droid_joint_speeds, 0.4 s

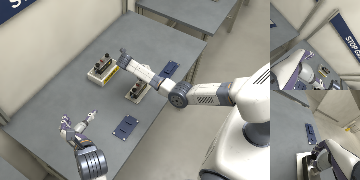R joints 48 -3 7 48 -40 -115 116, 603 -316 79, 0 0 -100, -62 -78 0, 16, tips 15 30 124, 24 61 125, 6 61 124, -10 43 56, -22 42 51. L joints 35 41 -7 127 54 -78 114, 555 182 442, 40 -88 -25, -79 -47 39, 96, tips 15 12 123, 21 -106 124, 4 -106 125, -13 -107 122, -28 -104 102. Torso joints 834. Camera 168 422 1175, 32 -48 -82, -84 -55 0

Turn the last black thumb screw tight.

[-0.31, 0.11, -0.36, 0.56, 0.15, 0.13, -0.68, 0.74, -0.005, -0.045, 0.010, 0.003, 0.026, 0.005, 0.000, 0.023, 0.005, 0.000, 0.000, 0.000, 0.000, 0.000, 0.000, 0.00, 0.00, 0.00, 0.00, 0.00, 0.00, 0.00, 0.00, 0.000, 0.000, 0.000, 0.000, 0.000, 0.000, 0.000, 0.000, 0.000, 0.000, 0.000, 0.000, 0.000, 0.000, 0.000, 0.001]
